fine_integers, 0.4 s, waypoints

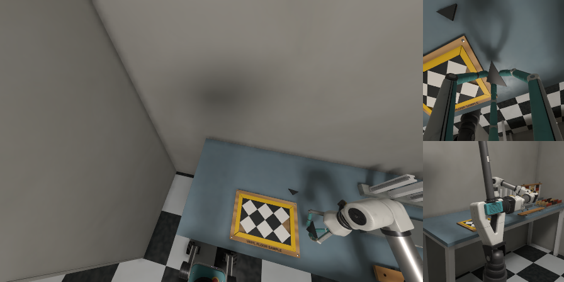R 428 -412 73, -8 3 -100, -80 -59 5, 30, tips 0 -21 199, 20 11 199, -18 11 199. Base. Camera 278 6 861, 54 13 -83, 23 -97 -1
42820,-41250,7320,27883,-14127,-1360,2981,0,-2096,19938,1953,1066,19936,-1762,1088,19857,0,0,0

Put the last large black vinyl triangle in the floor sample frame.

42811,-32943,4593,27252,-15278,-1905,1484,0,-1806,19877,1499,837,19801,-1445,947,19756,10,-17,2
